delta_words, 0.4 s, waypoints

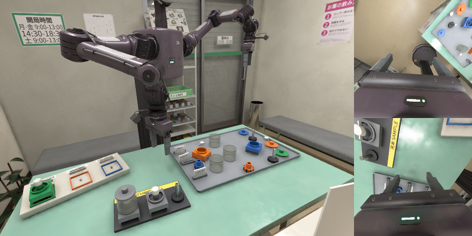R -80 334 577, 0 100 1, -68 -1 73, 72. L 433 76 1104, 0 100 0, -53 0 -85, 110. Base. Camera 452, -2 35 94, 100 5 0

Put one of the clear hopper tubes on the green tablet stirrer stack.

R right 99 down 13 away 8 tipaway 0 L right 0 tipaway 0 B500500500
